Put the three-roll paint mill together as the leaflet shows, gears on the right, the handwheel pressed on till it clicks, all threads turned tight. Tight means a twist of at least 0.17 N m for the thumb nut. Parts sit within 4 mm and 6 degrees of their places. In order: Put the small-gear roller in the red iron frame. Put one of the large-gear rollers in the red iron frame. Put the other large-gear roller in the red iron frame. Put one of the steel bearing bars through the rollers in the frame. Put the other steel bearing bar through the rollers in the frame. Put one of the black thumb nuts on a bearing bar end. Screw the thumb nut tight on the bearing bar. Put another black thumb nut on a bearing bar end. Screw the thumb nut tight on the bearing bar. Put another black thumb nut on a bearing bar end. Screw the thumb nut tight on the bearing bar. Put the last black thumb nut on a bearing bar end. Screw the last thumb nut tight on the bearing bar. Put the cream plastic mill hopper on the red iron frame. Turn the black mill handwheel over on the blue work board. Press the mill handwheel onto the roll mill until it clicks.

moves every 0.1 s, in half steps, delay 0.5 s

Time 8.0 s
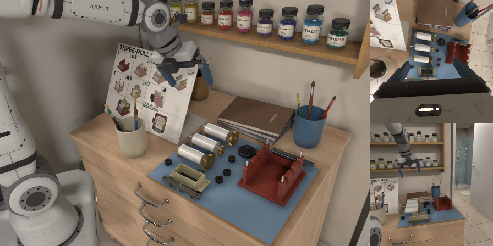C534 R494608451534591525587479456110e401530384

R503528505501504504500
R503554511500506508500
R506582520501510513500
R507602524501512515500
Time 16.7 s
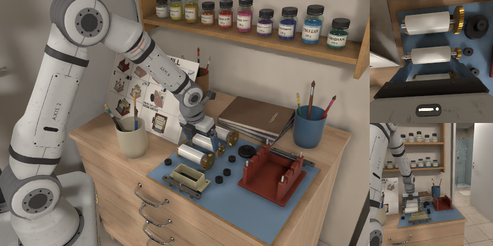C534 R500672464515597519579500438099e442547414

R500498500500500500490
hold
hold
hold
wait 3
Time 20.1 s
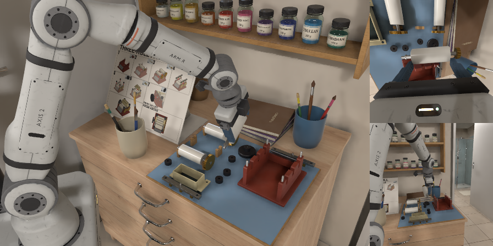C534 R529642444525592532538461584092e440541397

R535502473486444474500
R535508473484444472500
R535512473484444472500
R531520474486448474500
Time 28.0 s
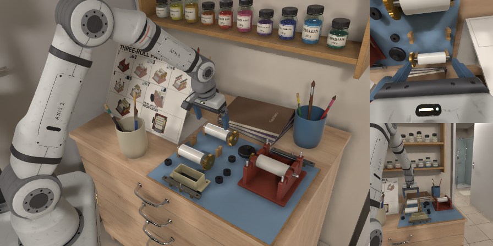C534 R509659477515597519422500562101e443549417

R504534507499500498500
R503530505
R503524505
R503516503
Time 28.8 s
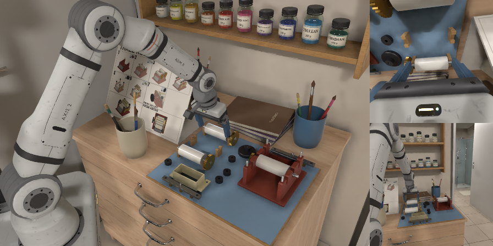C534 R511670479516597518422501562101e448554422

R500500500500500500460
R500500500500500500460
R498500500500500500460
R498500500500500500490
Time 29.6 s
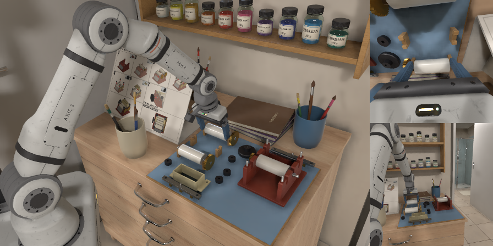C534 R511672479516597518422501562092e448554423

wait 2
R498490500
R500476500
R502456499502504500500
R504440493504508501500
R508426485506520501500
R514422477509534504500
R520428468513546507500
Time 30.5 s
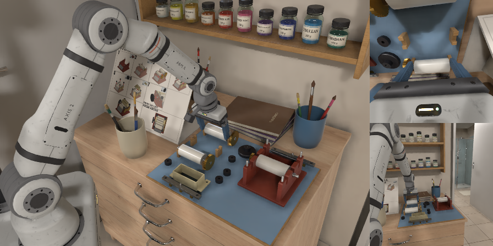C534 R511671479515597518422501562092e448554422

R524438460515556508500
R522450458516560510500
R522458458516562510500
R525464457516562510500
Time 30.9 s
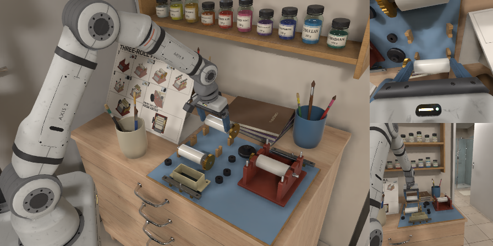C534 R512660478516597519427498568092e444550418

R525468457518560511500
R522472458520560511500
R522476458518560512500
R523478456518560512500
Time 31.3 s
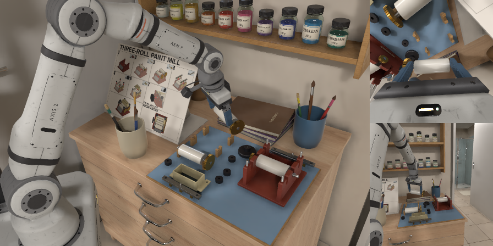C534 R517646469518596523465484592092e440544409

R525480457520560513500
R525482457520558513500
R524486459520558513500
R522488458519560515500
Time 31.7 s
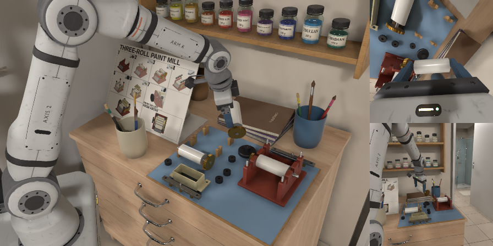C534 R523640460520594527512470595092e439542403

R523492456521558515500
R523494456521558515500
R523496456521558515500
R522498458521558517500
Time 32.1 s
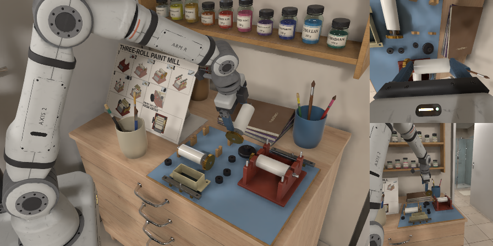C534 R528637451523593530555462574092e439541399

R522504458522558518500
R525508457522558518500
R523512456522556518500
R523518456524556520500
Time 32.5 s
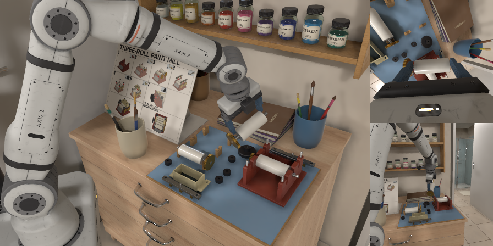C534 R533636442525591533583462541092e440541396

R522524458524556520500
R521534462521550517500
R516542467519542517500
R512540476514532512500
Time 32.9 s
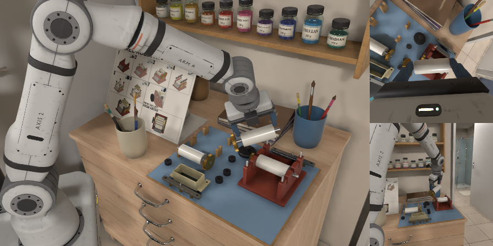C534 R538637433528589536596472495092e442542392

R506532483509520506500
R502514492503508503500
hold
R498498500500500500500
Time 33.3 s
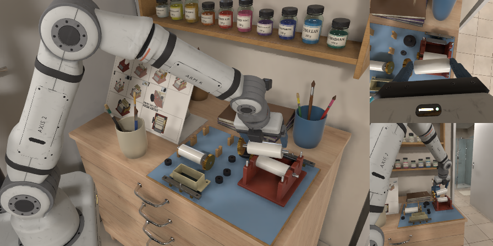C534 R544644424530587539586493449092e449545389

R498498500
hold
R498500500502500500500
R498506501
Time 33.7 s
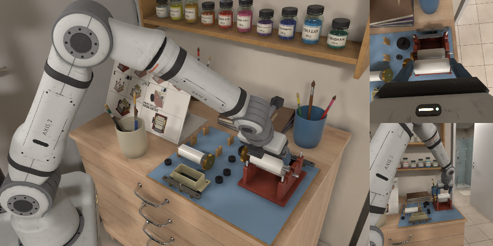C534 R546650421531586540579500438092e452547388

R498508501502500500500
R498508501
R498508500
R500508500
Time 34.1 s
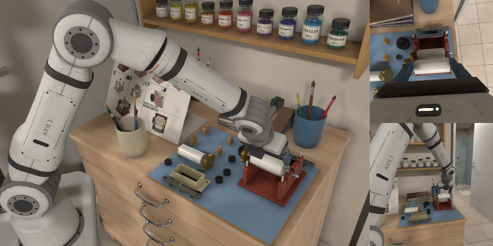C534 R546650421531586540579500438092e452547388

R498510500
R498506500
R498506500
R498508500
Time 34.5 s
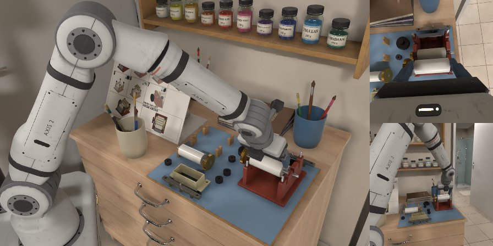C534 R546652421531586541579501438092e453547388

R498510500
R498508500
R500508500
R498508500
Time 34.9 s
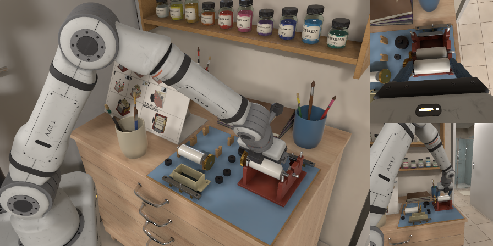C534 R545655421531586541579501438092e454548388

R498508500
R498506500
R498508500
R498508500
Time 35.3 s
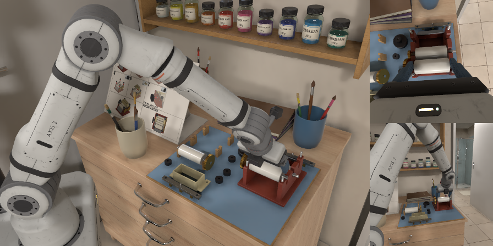C534 R545657421531586541579501438092e455549388

R498508500
R498508500
hold
hold
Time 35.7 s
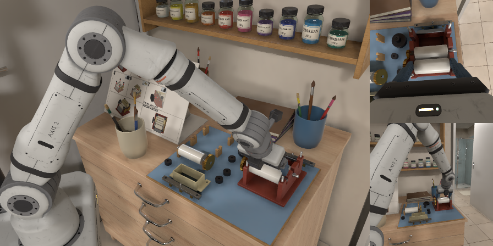C534 R546660421531586541579501438092e457550388

R500498500500500500500
hold
hold
hold
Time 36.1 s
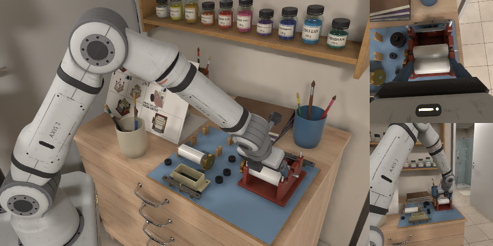C534 R546661421532585541579501438092e457550389

hold
hold
hold
hold
R500498500500500500510
R500500500500500500507
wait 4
R495494495
R488486491501500502500
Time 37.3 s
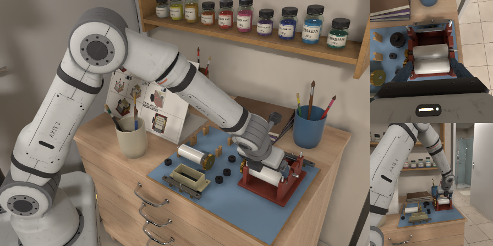C534 R546661421532585541579500438100e457550389

R477474492500500502500
R463466499497500503503
R442464511495498505500
R430474526492498506500
R418486542490500508500
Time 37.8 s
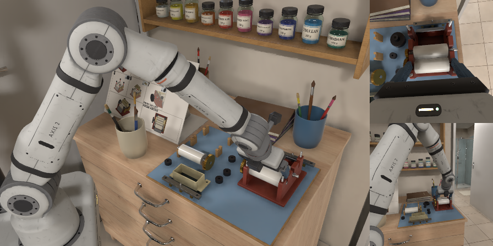C534 R545660420532585541578501438099e456549388

R408494550489500510500
R403500553489500510500
R403504555489500512500
R404508555489500512500
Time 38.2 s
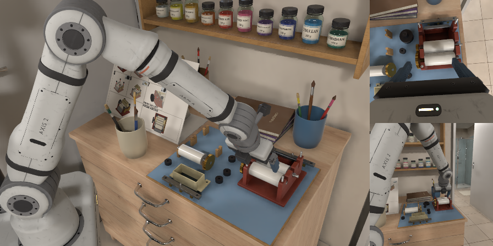C534 R535654422529587539579501438102e449545388

R405512553489500510500
R410516550489500510500
R417518548489500510500
R433518539492500508500
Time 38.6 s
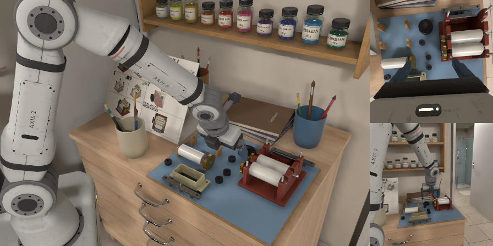C534 R512653434523593530578501438102e433538393

R448516527495500505500
R472510514
hold
hold
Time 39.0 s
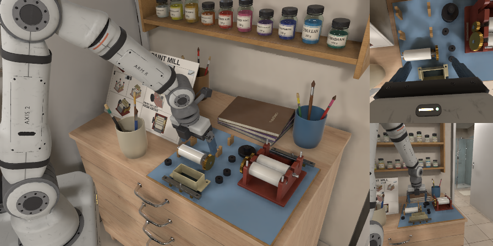C534 R493657444517596522578501438102e425536397

hold
hold
hold
R501512502500498500500
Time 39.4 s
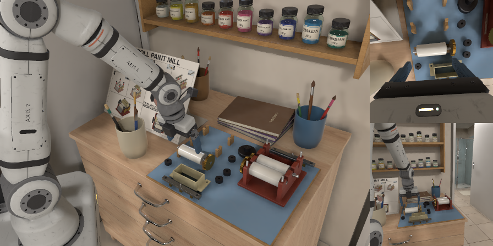C534 R486659448515597519578500438102e424536399

R503524503
R505534505
R507538506498500500500
R507538506
R505532505
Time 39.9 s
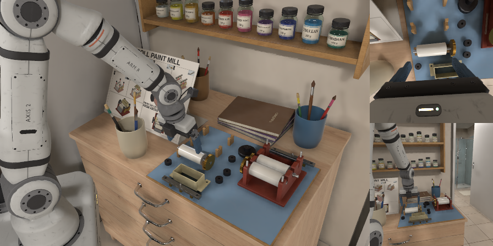C534 R486659448515597519578501438102e424536399

R503524505
R503518505
hold
hold
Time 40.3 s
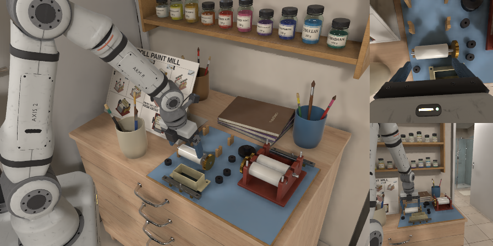C534 R487667449514597519579500438102e431539404

hold
R500500500500500500460
R500500500500500500460
R500500500500500500460
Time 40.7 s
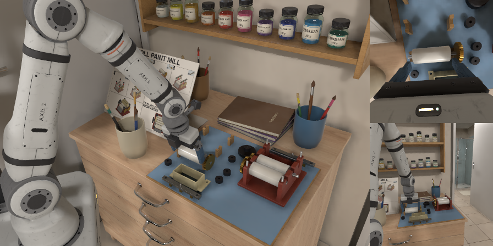C534 R488672450514597519579500438102e434541406

R500500500500500500460
R498500500500500500490
R500500500500500500490
R500500500500500500490
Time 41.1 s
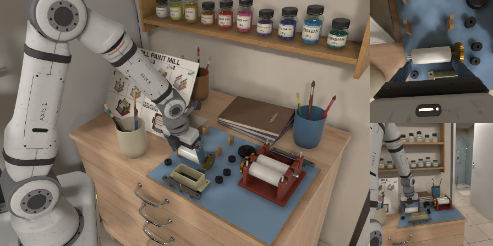C534 R488672450515597519579500438101e434541406

hold
hold
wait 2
R500490500
R500478498
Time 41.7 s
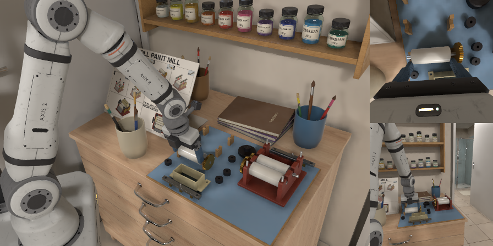C534 R488672450515597519579500438092e434541406

R502458499500496498500
R507446498501490496500
R517436496499478494500
R526436494496466491500
R539442493495454486500
R546454490496444483500
R550462489494440482500
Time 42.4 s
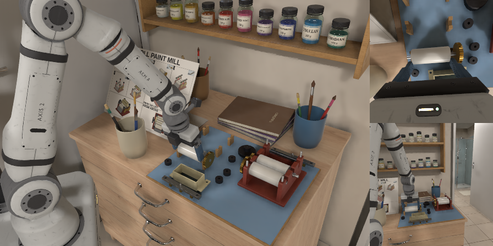C534 R488668450514597519579500439092e431539404

R550466489493440480500
R550472489493438480500
R550476489493438480500
R550478489493440480500
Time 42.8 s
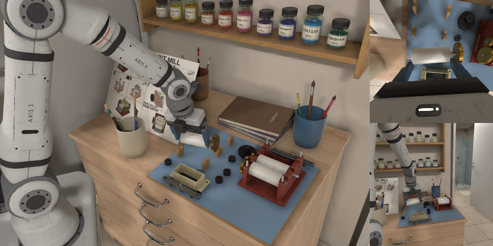C534 R494655449516597520592493461092e426537399

R548480489493440478500
R550480487491440477500
R550482489491440477500
R550486489491442477500
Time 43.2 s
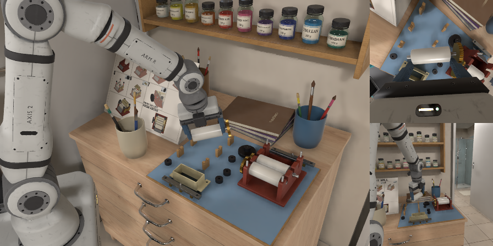C534 R505648447519595524598479506092e428537397

R548486489489442477500
R548488489490440475500
R548490489490440475500
R550492487488442474500
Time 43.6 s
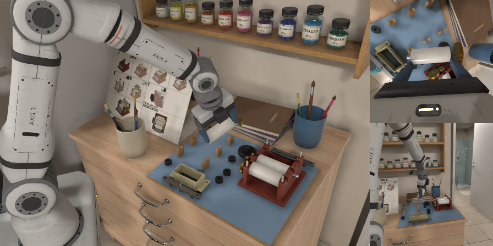C534 R517644444522593528576466555092e433539396

R550494489488442474500
R548496489488442474500
R548496489488442474500
R548498489488444472500
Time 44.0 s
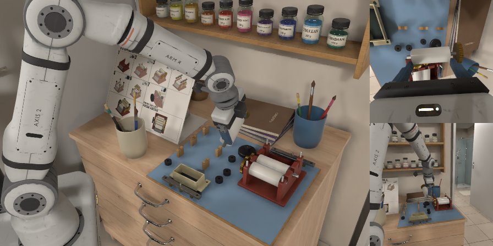C534 R528642442525591532538461584092e439541396

R550504489486444472500
R548508489484444472500
R548512489486444472500
R544518490488450474500
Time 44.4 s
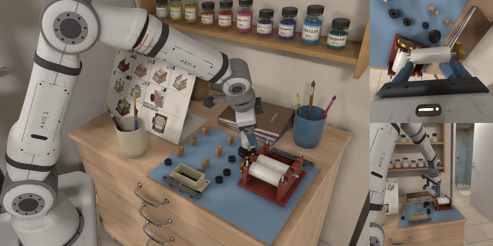C534 R539641440527590535490466594092e446544396

R537526490487458476500
R526526494490468481500
R515520495495480488500
R507510498
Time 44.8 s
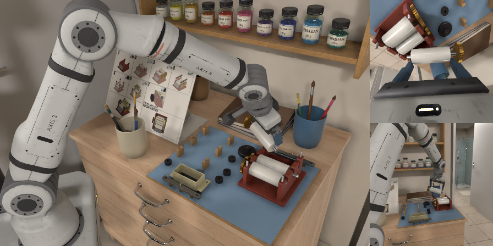C534 R549643438530588538451480585092e452547395

R500502498500498500500
hold
hold
R500496500500500500500
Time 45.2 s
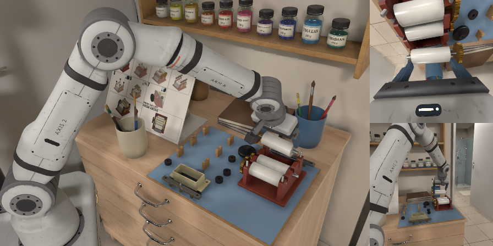C534 R557649437532586541423498564092e460553395

R500500502
R501504504498498500500
R501508502
R500508500
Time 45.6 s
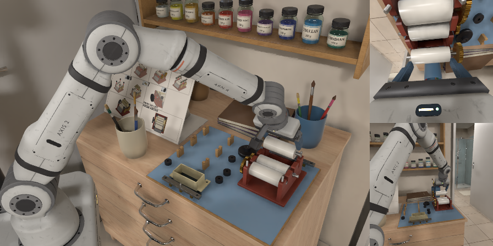C534 R558650437532585541422499562092e461553395

R498508500
R498506500
R500508500
R500508500
